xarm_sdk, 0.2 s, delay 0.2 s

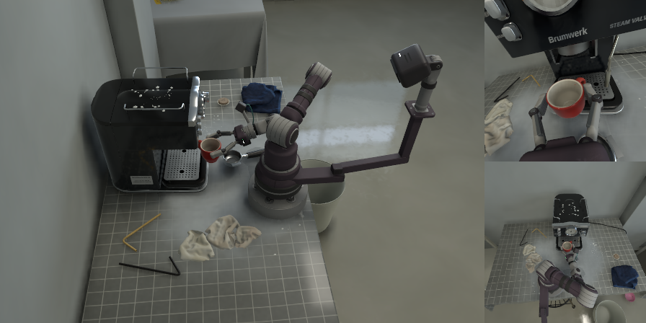R 109 179 113, -13 95 -30, 99 13 0, 60. Camera -843 165 1001, 70 -5 -71, -8 -100 0
arm.set_servo_cartesian([108.9, 179.1, 113.4, -179.8, -72.8, 97.4])
arm.set_gripper_position(556)

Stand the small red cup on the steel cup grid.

arm.set_servo_cartesian([114.1, 216.0, 106.0, -179.9, -72.7, 94.3])
arm.set_gripper_position(374)
